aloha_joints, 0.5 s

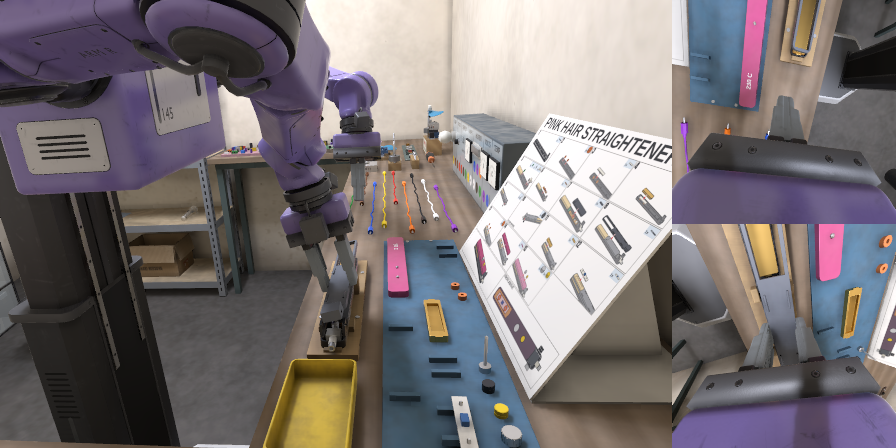R joints 95 29 60 129 37 83 -6, 355 -65 61, 24 0 -97, 97 -2 24, 33. L joints 94 75 71 130 73 72 -60, 380 195 121, 0 -34 -94, -100 2 0, 0. Torso joints 784. Base. Camera 423 -661 348, -10 94 -32, 99 9 -7
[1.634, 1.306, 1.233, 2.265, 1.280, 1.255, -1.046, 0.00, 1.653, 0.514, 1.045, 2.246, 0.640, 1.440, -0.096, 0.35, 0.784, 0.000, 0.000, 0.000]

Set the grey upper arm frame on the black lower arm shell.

[1.634, 1.306, 1.233, 2.264, 1.280, 1.255, -1.046, 0.00, 1.639, 0.513, 1.047, 2.222, 0.676, 1.424, -0.128, 0.00, 0.784, 0.000, 0.000, 0.000]
